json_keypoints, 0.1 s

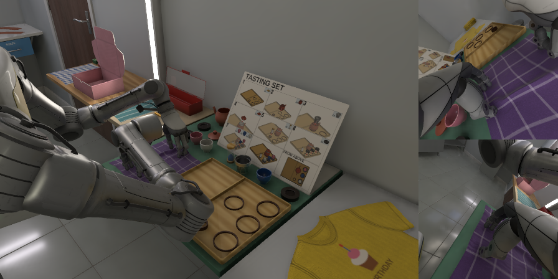R 384 253 16, -1 1 -100, -16 99 1, 48, tips 13 15 134, 26 79 136, 7 81 135, -10 44 71. L 564 284 16, 1 -1 -100, -16 99 -1, 50, tips 13 -18 134, 26 -86 136, 7 -83 136, -11 -43 72. Base. Camera 144 -686 698, 43 74 -52, 86 -52 -2
{"right": {"points": [384.6, 251.7, 136.1, 389.2, 219.3, 15.7, 378.3, 286.7, 16.5], "thumb": [12.8, 15.4, 133.7], "index": [25.6, 78.6, 135.6], "middle": [6.5, 81.1, 135.3], "ring": [-10.3, 43.9, 70.9]}, "left": {"points": [562.6, 285.8, 136.1, 558.3, 319.0, 15.7, 569.2, 249.9, 16.6], "thumb": [13.3, -18.1, 133.9], "index": [26.1, -85.5, 135.7], "middle": [7.1, -82.9, 135.6], "ring": [-10.6, -43.4, 71.9]}, "base": [0.0, 0.0, 0.000]}

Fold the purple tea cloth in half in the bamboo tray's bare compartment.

{"right": {"points": [384.6, 251.6, 134.8, 388.4, 223.8, 14.5, 379.0, 281.7, 15.1], "thumb": [13.9, 20.5, 133.7], "index": [25.6, 73.1, 135.6], "middle": [6.5, 76.1, 135.3]}, "left": {"points": [562.6, 286.7, 134.6, 558.7, 316.3, 14.4, 568.3, 255.7, 14.8], "thumb": [14.1, -20.9, 133.9], "index": [25.6, -79.5, 135.7], "middle": [7.1, -77.4, 135.6], "ring": [-10.6, -44.1, 71.4]}}
